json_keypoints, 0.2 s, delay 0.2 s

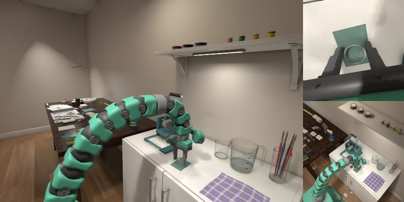R 588 -130 32, 0 0 -100, -8 100 0, 47. Camera 26 -599 498, 60 77 -21, 79 -61 2
{"arm": {"points": [587.7, -129.6, 152.3, 590.1, -162.8, 32.3, 584.9, -96.4, 32.3]}}

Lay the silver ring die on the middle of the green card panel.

{"arm": {"points": [582.7, -131.5, 136.3, 585.0, -163.4, 16.3, 579.7, -99.5, 16.3]}}
